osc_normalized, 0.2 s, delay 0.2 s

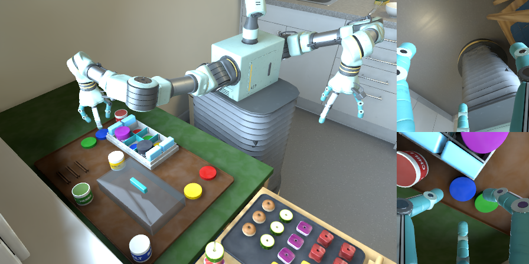R -171 -642 864, 0 0 -100, 19 -98 0, 68, tips 0 -42 147, 36 21 146, -36 21 147. L 452 -11 946, 0 0 -100, 0 -100 0, 142, tips 0 82 147, 71 -41 147, -71 -41 147. Base. Camera 800 -913 1547, -60 48 -63, 64 77 -2

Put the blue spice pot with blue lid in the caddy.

[0.003, -0.001, -0.155, 0.000, 0.000, 0.000, 0.04, 0.000, 0.000, 0.000, 0.000, 0.000, 0.000, 0.000, 0.000, 0.000, 0.000, 0.000, 0.000, 0.000, 0.000, 0.000, -1.00, 0.000, 0.000, 0.000, 0.000, 0.000, 0.000, 0.000, 0.000, 0.000, 0.000, 0.000, 0.000]
